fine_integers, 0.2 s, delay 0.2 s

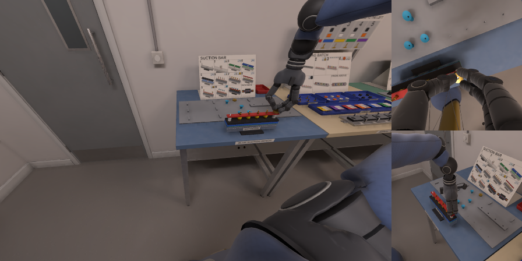R 449 -666 113, 0 0 -100, -72 -70 0, 1, tips 0 -10 173, 15 9 176, -15 18 177. Base. Camera 127 -47 429, 69 -36 -63, -47 -88 0
44947,-66557,11327,-28920,12226,17,124,0,-1037,17250,1517,899,17561,-1517,1774,17650,0,0,0

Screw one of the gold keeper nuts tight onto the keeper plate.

44859,-66432,10761,-27975,14411,75,6,0,-272,16924,1517,399,17361,-1517,736,17264,-2,4,0
